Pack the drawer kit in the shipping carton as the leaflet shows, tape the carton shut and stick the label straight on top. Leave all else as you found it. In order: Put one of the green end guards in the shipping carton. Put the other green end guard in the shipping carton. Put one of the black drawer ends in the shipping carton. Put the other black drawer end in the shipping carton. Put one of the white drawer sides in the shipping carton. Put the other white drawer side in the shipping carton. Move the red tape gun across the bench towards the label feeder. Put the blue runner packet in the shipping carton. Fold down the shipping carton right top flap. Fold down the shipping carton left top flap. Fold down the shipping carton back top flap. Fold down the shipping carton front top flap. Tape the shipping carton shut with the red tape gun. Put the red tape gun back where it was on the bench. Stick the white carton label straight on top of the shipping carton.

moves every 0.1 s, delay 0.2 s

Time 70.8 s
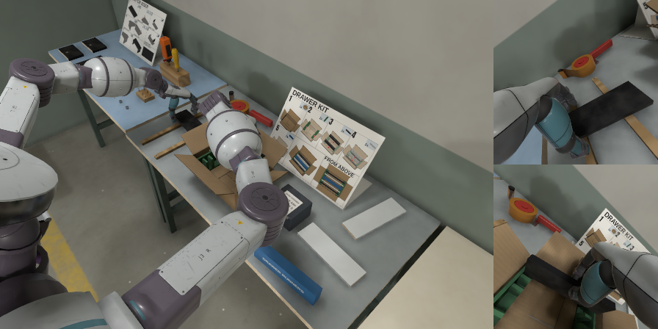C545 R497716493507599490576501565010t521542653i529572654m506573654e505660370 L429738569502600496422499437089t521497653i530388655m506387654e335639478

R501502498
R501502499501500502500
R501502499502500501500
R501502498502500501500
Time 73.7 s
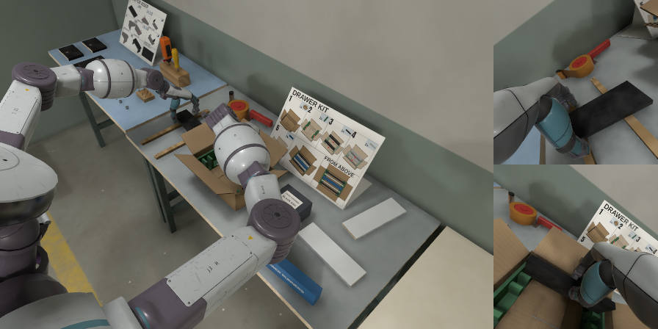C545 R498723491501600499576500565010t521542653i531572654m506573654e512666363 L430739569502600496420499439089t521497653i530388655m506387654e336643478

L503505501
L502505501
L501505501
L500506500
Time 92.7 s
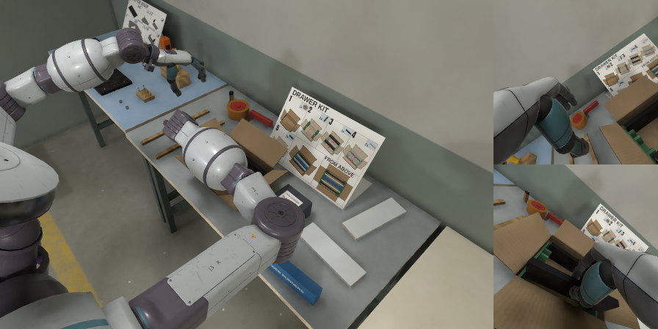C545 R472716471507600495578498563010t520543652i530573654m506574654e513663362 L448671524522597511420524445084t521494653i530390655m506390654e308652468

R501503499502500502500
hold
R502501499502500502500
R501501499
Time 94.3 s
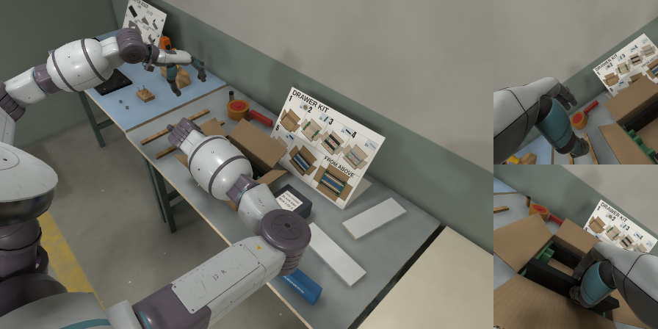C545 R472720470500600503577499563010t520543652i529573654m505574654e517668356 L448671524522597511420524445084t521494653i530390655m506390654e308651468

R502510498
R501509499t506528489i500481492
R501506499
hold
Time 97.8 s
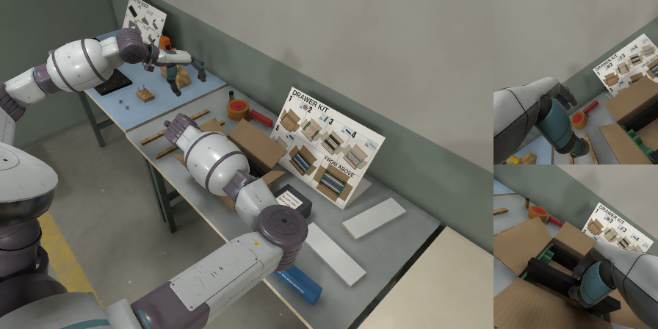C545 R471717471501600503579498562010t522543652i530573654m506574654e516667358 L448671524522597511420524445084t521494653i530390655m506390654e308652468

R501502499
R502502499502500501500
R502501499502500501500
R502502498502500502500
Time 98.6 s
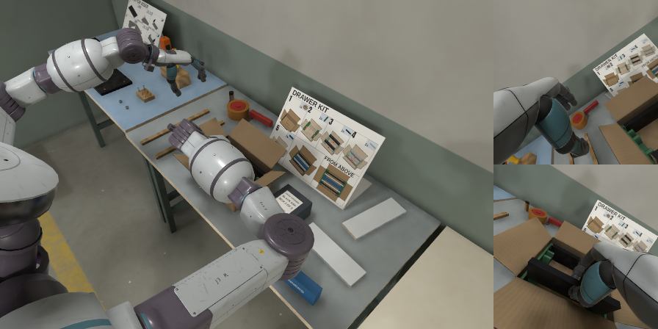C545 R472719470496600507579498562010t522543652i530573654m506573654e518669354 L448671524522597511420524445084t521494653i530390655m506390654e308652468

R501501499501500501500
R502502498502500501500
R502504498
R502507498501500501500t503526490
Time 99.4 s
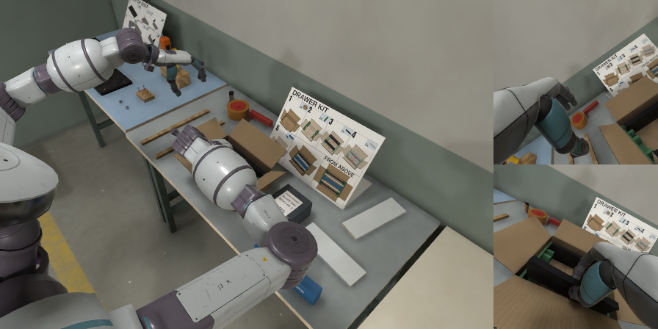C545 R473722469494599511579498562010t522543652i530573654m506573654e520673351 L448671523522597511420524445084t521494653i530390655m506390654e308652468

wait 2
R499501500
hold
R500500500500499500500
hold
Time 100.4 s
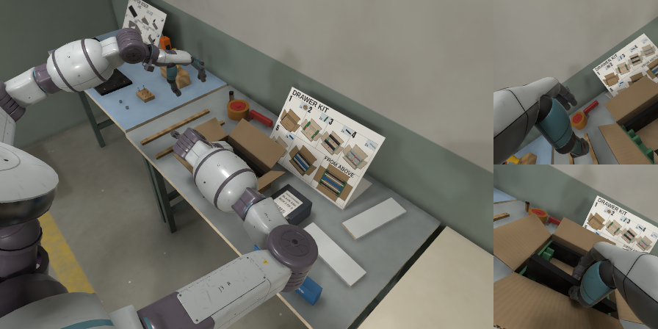C545 R473724469493599511578498562010t522543652i530573654m506573654e520674350 L448671524522597511420524445084t521494653i530390655m506390654e308652468

R500499499
R500498499500499500500
hold
hold
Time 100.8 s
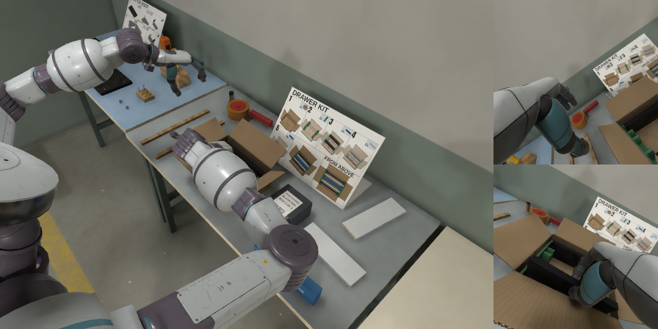C545 R473723469494599511578498563010t522543652i530573654m506573654e520674350 L448671524522597511420524445084t521494653i530390655m506390654e308652468

R500499499
R500499499500499499500
Re501495500
hold
R500498500
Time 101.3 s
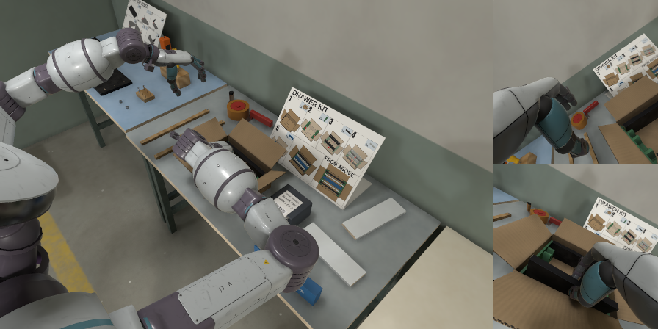C545 R473723468494599511577497564010t522543652i530573654m506573654e521674349 L448671524522597511420524445084t521494653i530390655m506390654e308652468

hold
R500499500
R500500500499500499500
hold
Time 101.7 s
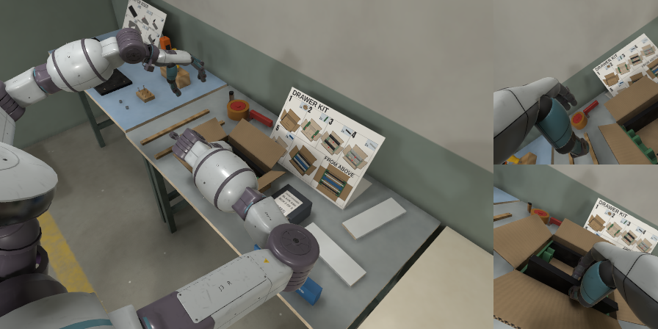C545 R473723468495599511577497564010t522543652i530573654m506573654e521672349 L448671524522597511420524445084t521494653i530390655m506390654e308652468

hold
R500500500
R500500500499500500500
R500500501499500499500
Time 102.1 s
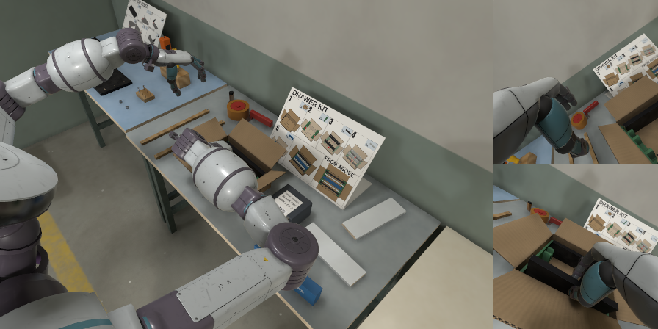C545 R473723468496599510577497564010t522543652i530573654m506573654e520672350 L448671524522597511420524445084t521494653i530390655m506390654e308651468

hold
R499500500
hold
R499499500499500499500
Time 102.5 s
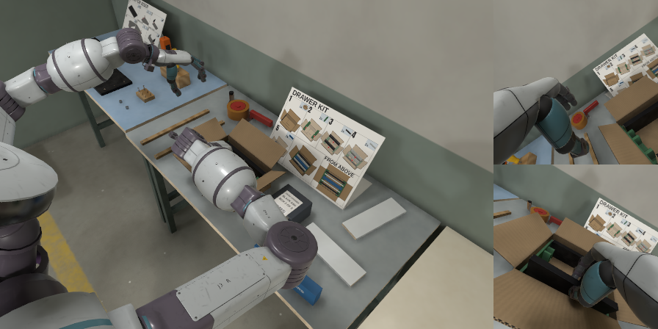C545 R473723469496600509577497564010t522543652i530573654m506573654e520672351 L448671524522597511420524445084t521494653i530390655m506390654e308651468

hold
hold
R500500500
R500500500499500500500
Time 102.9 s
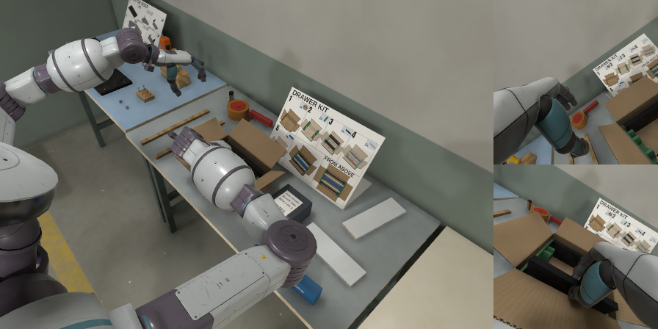C545 R472723468497600508577497564010t522543652i530573654m506573654e519672351 L448671524522597511420524445084t521494653i530390655m506390654e308651468

hold
R499500501499500499500
hold
hold
R500500500
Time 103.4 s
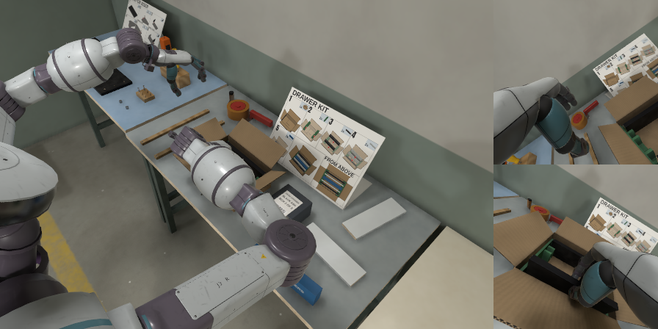C545 R472723468497600507577497564010t522543652i530573654m506573654e519672352 L448671524522597511420524445084t521494653i530390655m506390654e308651468

R500501500
R500501500499500499500
R499501500t502526490
hold
R499501500
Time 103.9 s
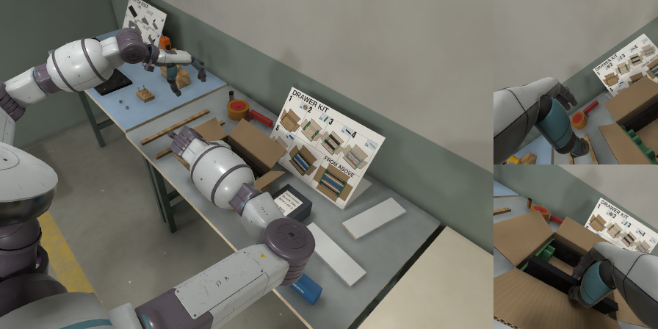C545 R472724469498600506577497564010t522543652i530573654m506573654e519671353 L448671523522597511420524445084t521494653i530390655m506390654e308651468

R499501500499500499500
hold
R499501501
R499502500
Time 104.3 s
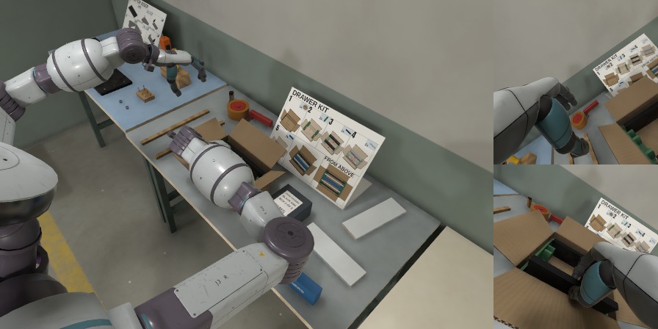C545 R472724469499600505577497564010t521543652i530573654m506573654e518671353 L448671523522597511420524445084t521494653i530390655m506390654e308651468

R499502500
R499502500499499499500
hold
R498502501
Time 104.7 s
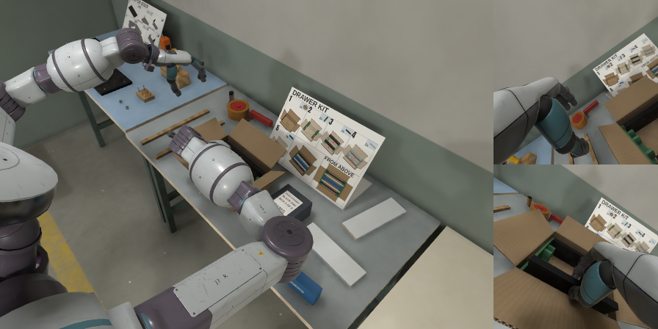C545 R472724469499600505577497564010t521543652i530573654m505573654e518671354 L448671524522597511420524445084t521494653i530390655m506390654e308651468

R498502500500500499500
hold
R499502500499500499500
R499503501
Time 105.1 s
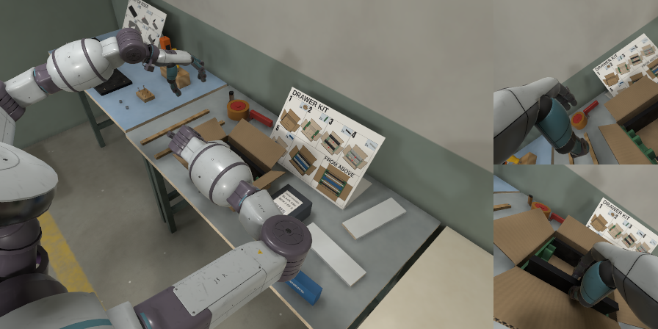C545 R472725469500600504576497565010t521543652i530573654m505573654e517671355 L448671524522597511420524445084t521494653i530390655m506390654e308651468

hold
hold
hold
Rt501513496i500491497m500496498
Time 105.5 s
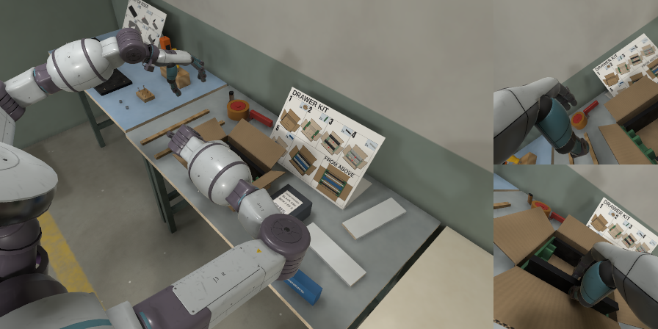C545 R472725470501600503576498565010t521543652i530573654m505573654e517671355 L448671524522597511420524445084t521494653i530390655m506390654e308651468

R499501499t499500500i500499500m500499500
R499500499t500499500i500501500m500501500
Rt500499500
R499499500t500499500i500500499m500500499
R500498500t500498500i500500499m500500499
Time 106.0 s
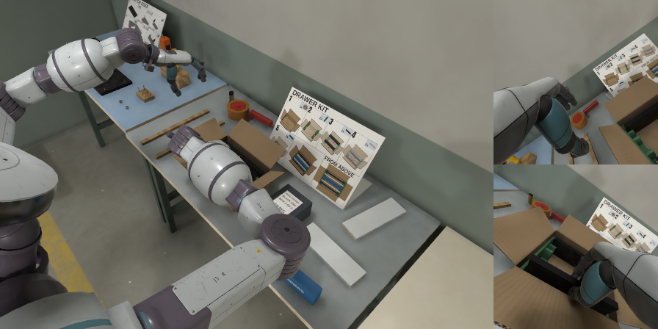C545 R472725469501600503576497565013t521542652i530575655m505575654e517671355 L448671524522597511420524445084t521494653i530390655m506390654e308652468

R501493501t500493500i500504500m500504500
R502485502t500489500i500509500m500510500e502489502
R503471503t500487501i500512501m500512501e503481504
R504458504t500488500i500512500m500511500e503475505
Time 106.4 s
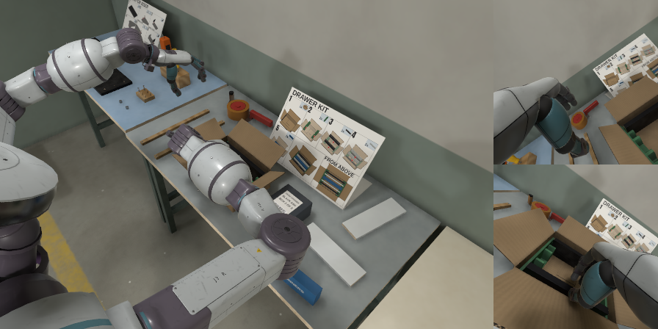C545 R472723470501600503576497565020t521538652i530578654m505578654e517671355 L448671524522597511420524445084t521494653i530390655m506390654e308652468

R503447503t500489500i500511500m501510500e502472505
R502442500500501500500t500490500i500511500m501510500e502470505
R506443495t500489500i500511500m500511500e505470500
R514449489499501500500t500489500i500511500m500511500e510473493
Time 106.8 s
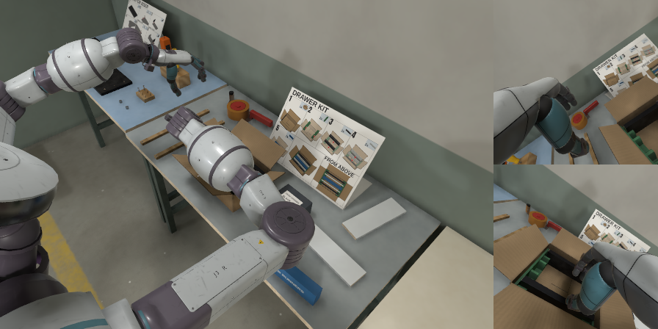C545 R473706471501600503576497565050t521523653i530593654m506593654e518662357 L448671524522597511420524445084t521494653i530390655m506390654e308652468

R528467480t500489500i499511500m500511500e519483479
R539491471499501500500t500489500i499511500m500511500e526497467
R547510466i500506500e530507457
R547518466e528511455
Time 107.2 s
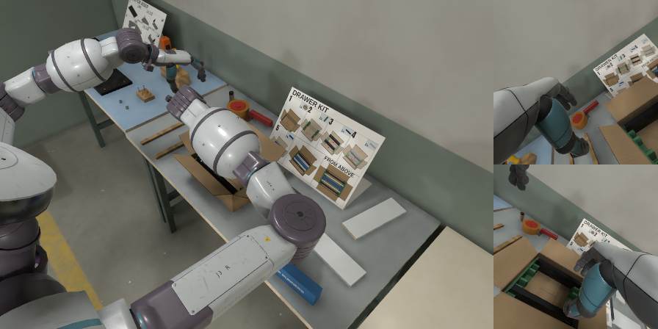C545 R480689465502600503577497564077t521510653i530608655m506607654e522651354 L447671524522597511420525445084t521494653i530390655m506390654e308651468

R545521466e526512454
R544523466499501500500e523513454
R544522467e521511453
R545521467500501500500e519510451
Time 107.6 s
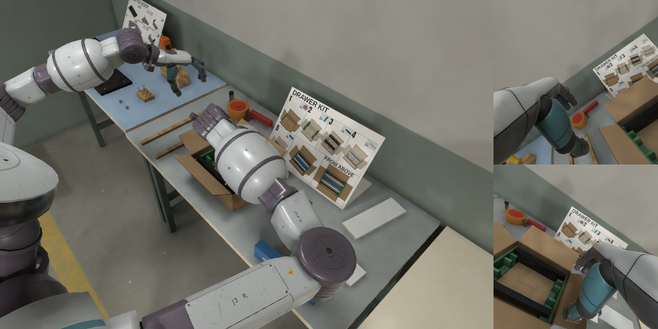C545 R498696451501600503578497563088t521504653i530612654m506612654e533655336 L448671523522597511420524445084t521494653i530390655m506390654e308652468

R545522466e517510451
R545522466e514509451
R545521466500501500500e512508452
R544521467e509507453
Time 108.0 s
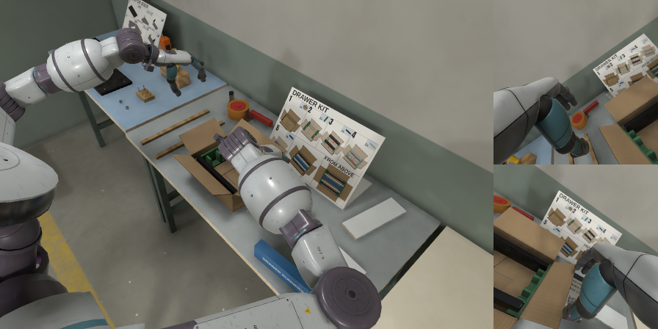C545 R516704437502600502578497562088t521504653i530612654m506612654e541659316 L448671524522597511420525445084t521494653i530390655m506390654e308652468

R544522466e507507455
R545521467500501500500e506505455
R545522466e504505456
R545521467500501500500e502505457
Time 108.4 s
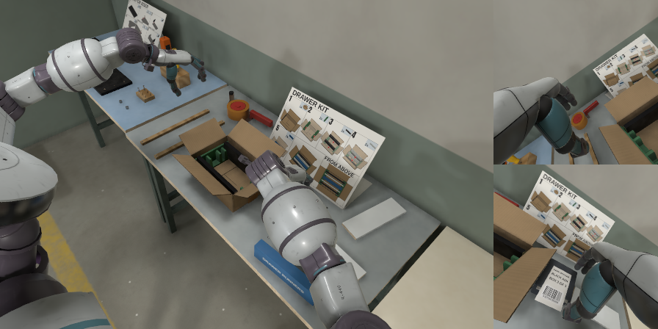C545 R534713424502600502579497562088t521504653i530612654m506612654e545662297 L448671524522597511420525445084t521494653i530390655m506390654e308651468

R545520467500501500500e500504460
R544523466e499504461
R544522466500501500500e499502462
R544523466e498501464
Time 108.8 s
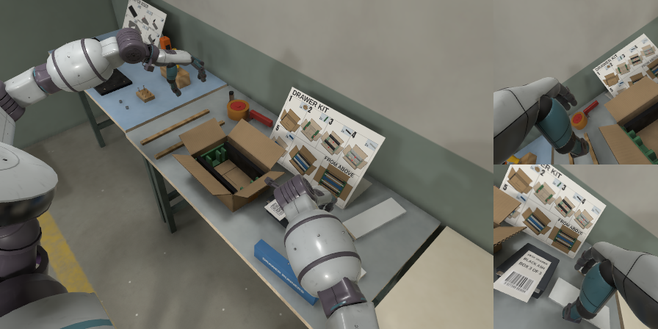C545 R551722410502600502580498561088t521504653i530612654m506612654e546664280 L448671523522597511420525445084t521494653i530390655m506390654e308651468

R541527469500501500500
R536531473
R523535482
R512532491
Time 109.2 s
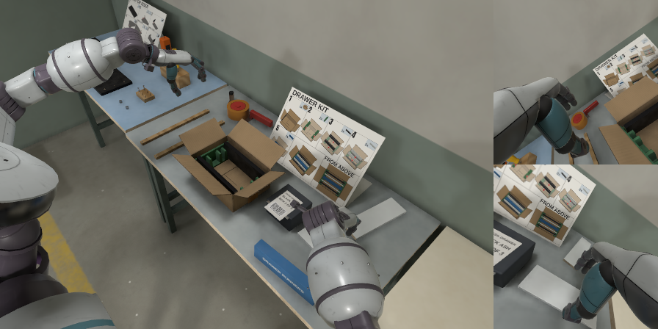C545 R568731397501600502580498560088t521504653i530612654m506612654e545665266 L448671523522597511420525445084t521494653i530390655m506390654e308652468

R503520499
hold
hold
hold
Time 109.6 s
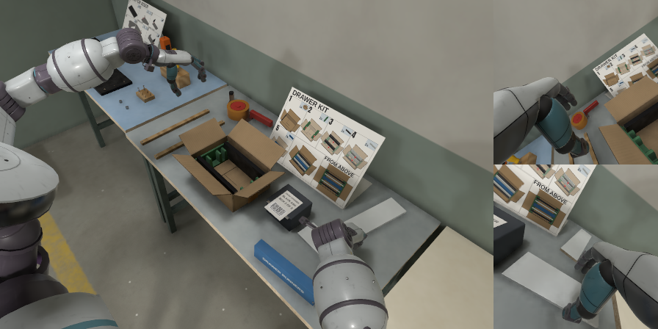C545 R573742393501600502580498560088t521504653i530612654m506612654e543670262 L448671524522597511420524445084t521494653i530390655m506390654e308652468

hold
hold
hold
R500501500
R500501500
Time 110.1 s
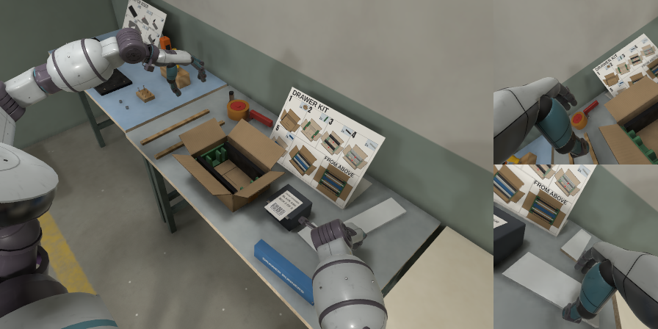C545 R573742393502600502580498560088t521504653i530612654m506612654e543670262 L448671524522597511420524445084t521494653i530390655m506390654e308652468

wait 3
R498502500
R497503500
R496504499
R497504499
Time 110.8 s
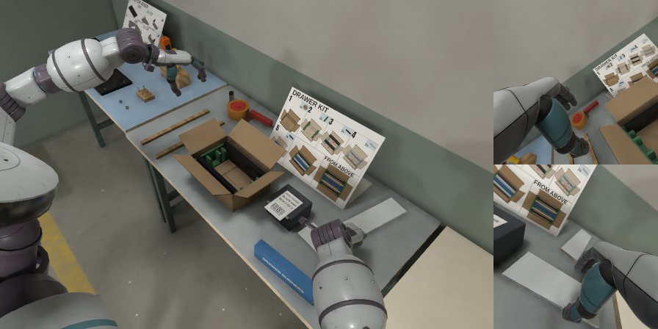C545 R573742393502600502580498560088t521504653i530612654m506612654e543670262 L448671524522597511420524445084t521494653i530390655m506390654e308652468

R498505499e500498501
R499505500
R500505501
R499507500
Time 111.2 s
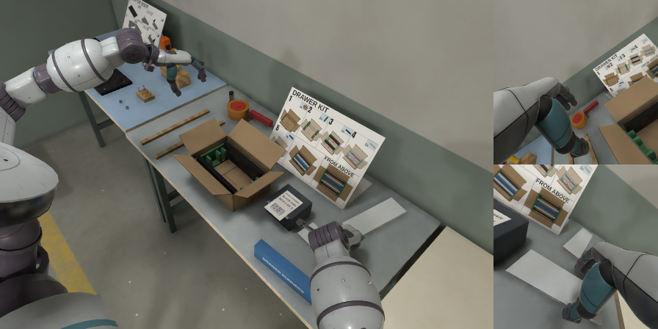C545 R571744393502600502580498560088t521504653i530612654m506612654e543671262 L448671523522597511420524445084t521494653i530390655m506390654e308652468

R500506500
R500505500
R500506500
R500506500
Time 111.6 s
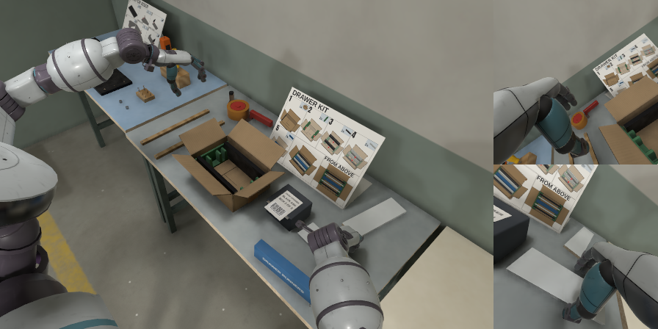C545 R571746393502600502580498560088t521504653i530612654m506612654e543671262 L448671524522597511420524445084t521494653i530390655m506390654e308651468

R500506500
R500500500
Rt501500501
hold
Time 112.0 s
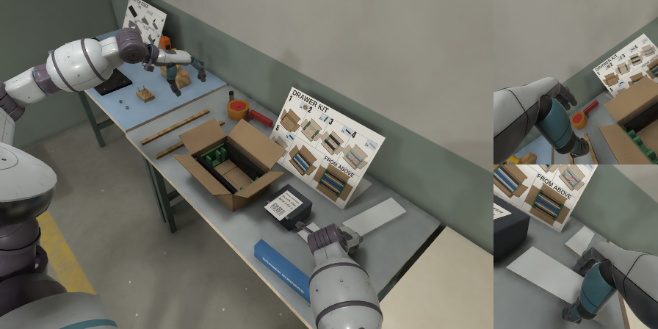C545 R571748393501600502580498560088t521504653i530612654m506612654e543672263 L447671523522597511420525445084t521494653i530390655m506390654e308651468

hold
hold
hold
R500502499t500501499i500496500m500496500 L509497492499499501500t500496500i500504500m500504500
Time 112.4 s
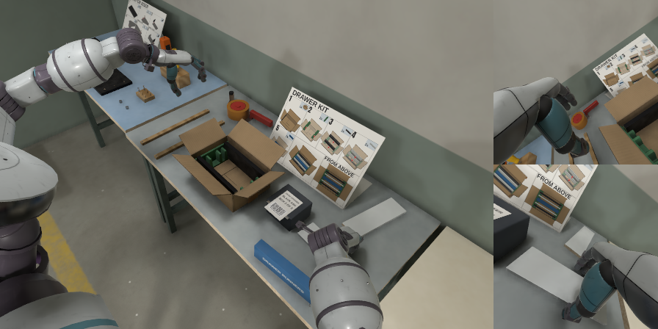C545 R571747393501600502580498560088t521503654i530612654m506612654e543672263 L448671524522597511420524445084t521494653i530390655m506390654e308651468

Rt500505499i500492500m500493500 L519494482498499503500t500492500i500507500m500507500
R500503500t500508500i500490500m500490500 L531490472497498505500t500490500i500510500m500510500
Rt500511500i500489500m500489500 L536489467496498506500t500489500i500511500m500510500
Rt500513500i500495500m500495500 L539488464495497507500t500489500i500511500m500511500e547505516
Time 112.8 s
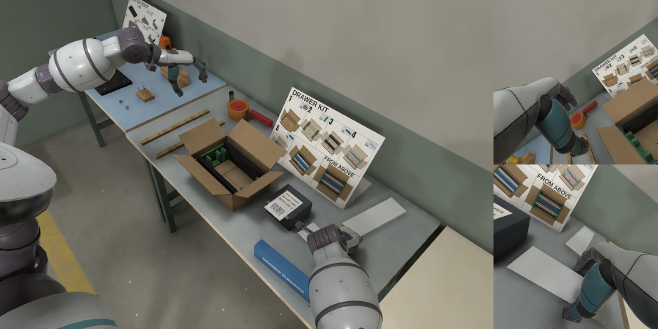C545 R571748393501600501580498560083t521505653i530608654m506609654e542672262 L450670520520597510420523444077t522491653i530393655m506394654e311652470

Rt500512500i500501500m500495500 L539488464495497507500t500501500i500501500m500500501e549502515
Rt501507501i500496500m500498500 L540486464496497507500t500492499i500506499m500503499e553499514
Rt502520499i499484498m500493498 L539488464496498507500t500501500i500502500m500502500e555498512
Rt503534495i499475496m500488497 L539487464496498506500t500497500i500504500m500505500e555496509
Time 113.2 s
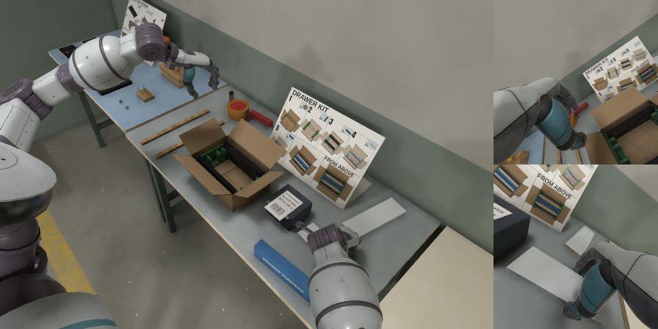C545 R571748393501600501580499560071t521509653i530601655m506601654e543672263 L462666508513599505420514441054t522479653i530405655m506405654e329654476

R501501500t503539494i500475496m500487498 L537488466496497506500t500498500m500501500e554494507
R501491500t503541493i500474495m500487498 L531490472497497505500t501483498i500510499m500504499e546493504
R500478499502500498500m501486497 L523493479497498505500t500500501i500501500m500501500e535494502
R500460500505500494500t503540493 L512495488t499500500i500501500m500501500
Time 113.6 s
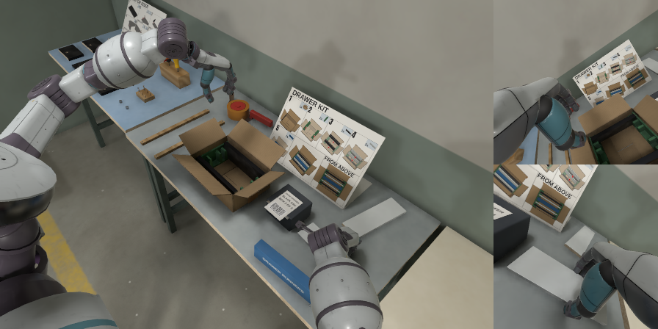C545 R571748393501600501580499560068t521511653i530599654m506599654e543672263 L479660491503600500422502437050t522478653i530408654m506407654e350653479

R497451499507500491500t503539493m500487497 L503498495t499506501i500495501
R496444499509499488500t503538494i499476496e500487480
R494442501511499487500t502536495m500488498e500487480 Li500498500
R488446506512499486500t502535495i500477496e499493487
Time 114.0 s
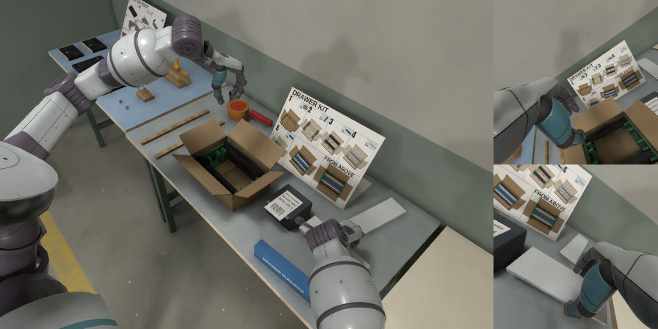C545 R571735393508600506580490559068t521511653i530599654m506599654e543668259 L485658485498600497423497436044t521474653i530411654m506409654e360651480

R481451514513499485500t502534495i500478496e499500497 L501500500
R471461524513500484500t502533496i500478497m500489498e501507511
R463472532512500485500i499479497e502515525
R458480538512499485500t502532496e501521535
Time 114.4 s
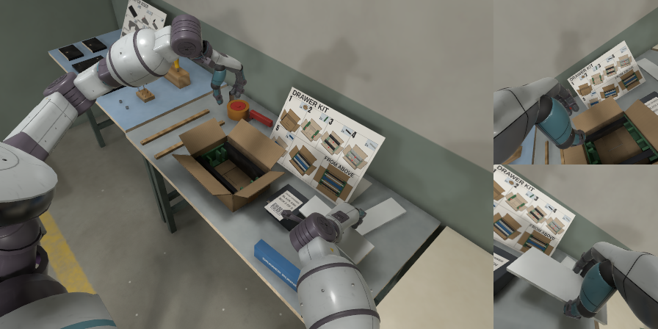C545 R568713396527594522575465557068t521511653i530599654m506599654e542665253 L484657485499600497423497436046t521475653i530409654m506409654e360652480

R457484540511499486500e500524541
R456487539511500486500e498525546
R455487539511500486500e496526549
R456487539512499486500e493524550
